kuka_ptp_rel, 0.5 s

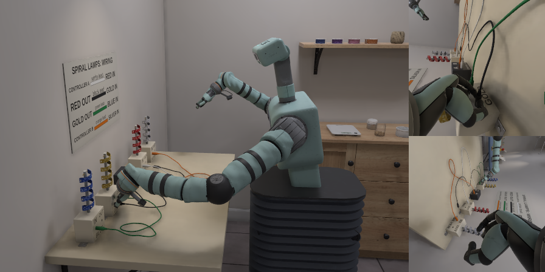R joints 2 75 38 116 120 -79 -44, 461 -421 244, 66 -20 -72, 30 95 0, 15, tips 14 20 91, 14 59 92, 5 36 62. L joints 56 53 -34 69 114 -62 -80, 667 268 36, 59 -1 -80, 2 100 0, 1, tips 17 -29 90, 16 -49 92, 6 -38 53. Torso joints 185. Base. Camera 217 1477 659, 11 -95 -28, -99 -11 0

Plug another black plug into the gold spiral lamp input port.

L: PTP_REL {A1 0.31, A2 -0.34, A3 -0.07, A4 -0.48, A5 -0.09, A6 -0.08, A7 -0.07}
L: GRIP(0.0)
L: SET_thumb({thumb_x -1.0, thumb_y 4.4, thumb_z 3.7})
L: SET_index({index_x -0.6, index_y -3.2, index_z 2.4})
